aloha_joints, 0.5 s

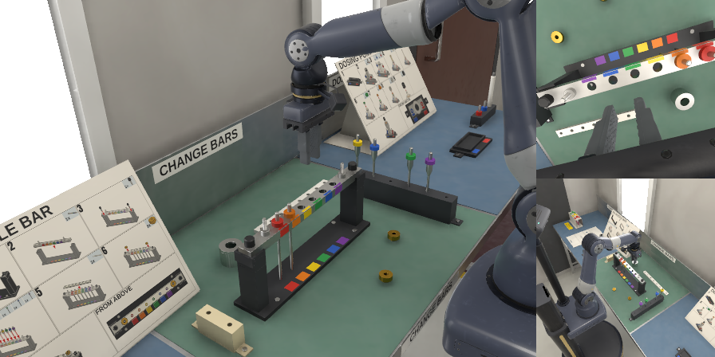R joints -8 25 80 0 74 8, 501 67 236, 0 0 -100, -1 100 0, 24. Torso joints 530. Base. Camera -71 863 712, 58 -67 -47, -77 -63 -6
[-0.147, 0.440, 1.396, 0.004, 1.300, 0.137, 0.22, 0.530, 0.000, 0.000, 0.000]

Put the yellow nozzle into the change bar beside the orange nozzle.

[0.159, 0.509, 1.299, -0.002, 1.324, -0.164, 0.24, 0.530, 0.000, 0.000, 0.000]
